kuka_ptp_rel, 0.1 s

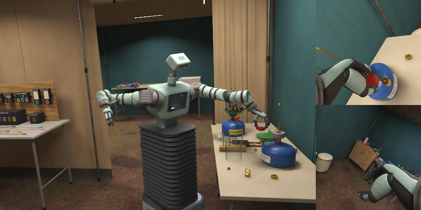R joints -67 39 84 129 111 -58 34, 188 -578 303, 35 5 -93, 75 -61 25, 29, tips 12 18 104, 17 60 105, 4 60 105. L joints 90 26 -53 57 71 -103 99, 705 93 213, 0 0 -100, -92 -39 0, 25, tips 13 -20 104, 19 -57 105, 4 -57 105. Torso joints 183. Base. Camera 1390 -1201 638, -77 61 -18, 63 77 -7

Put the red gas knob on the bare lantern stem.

R: PTP_REL {A1 -0.30, A2 -0.88, A3 0.70, A4 0.82, A5 0.50, A6 -0.11, A7 -0.07}
R: GRIP(29.8)
L: PTP_REL {A1 -0.49, A2 0.97, A3 0.27, A4 1.70, A5 0.39, A6 -0.61, A7 0.65}
L: GRIP(9.7)
SET_base({forward 3.0, left -3.6, turn_left 0.04})
